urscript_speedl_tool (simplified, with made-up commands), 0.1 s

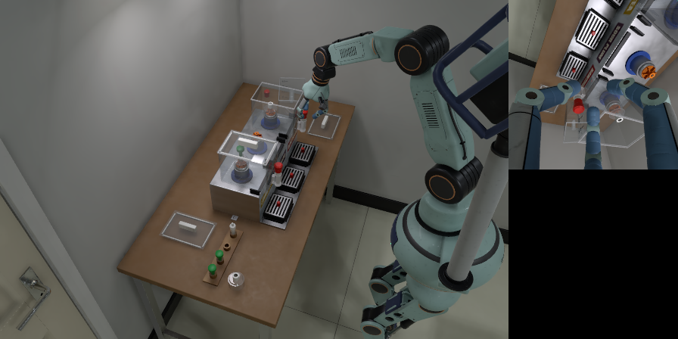R 176 1010 1253, -19 98 9, -91 -21 35, 37, tips 0 -26 147, 24 14 147, -23 13 147. Base. Camera 2078, -1 72 69, 100 2 0

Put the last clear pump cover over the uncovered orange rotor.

speedl(in_tool([0.233, -0.051, 0.006, 0.07, -0.02, 0.00]), a=5)
rq_move(189)
set_thumb([0.000, 0.000, 0.000])
set_index([0.000, 0.000, 0.000])
set_middle([0.000, 0.000, 0.000])
set_base([0.000, 0.000, 0.00])
